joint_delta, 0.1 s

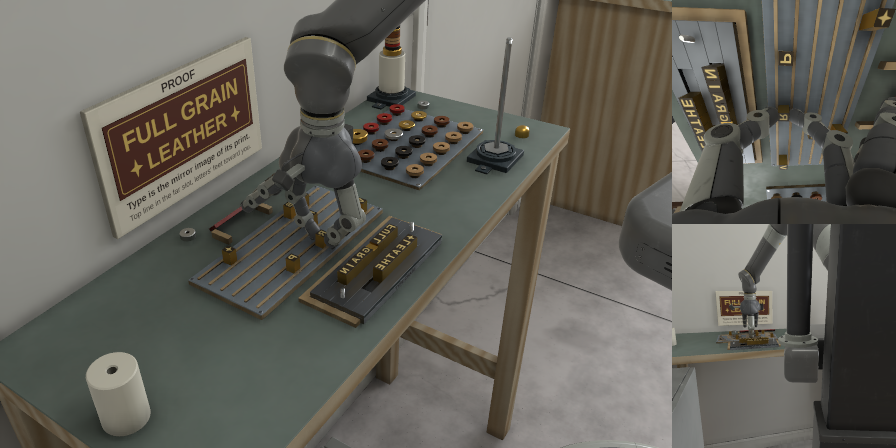R joints -30 36 14 98 -28 52 25, 501 379 39, 5 1 -100, 97 23 5, 12, tips 0 -19 176, 30 123 159, 0 16 178, -30 122 159. Torso joints 803. Base. Camera -170 885 631, 64 -51 -57, -64 -77 -3

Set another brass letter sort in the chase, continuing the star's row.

R500500500500500500500488t500509496i500493507m500485493r500492506
